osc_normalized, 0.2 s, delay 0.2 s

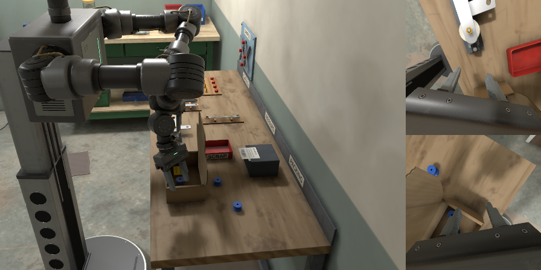R 420 -209 962, 26 -21 -94, -64 -77 -1, 56. L 369 151 966, -1 0 -100, 92 -40 -1, 56. Base. Camera 485 -1197 1742, 1 86 -52, 100 0 1

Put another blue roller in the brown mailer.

[0.228, -0.164, 0.020, 0.071, 0.075, -0.017, -0.02, 0.000, 0.000, 0.000, 0.000, 0.000, 0.000, -0.02, 0.000, 0.000, 0.000]
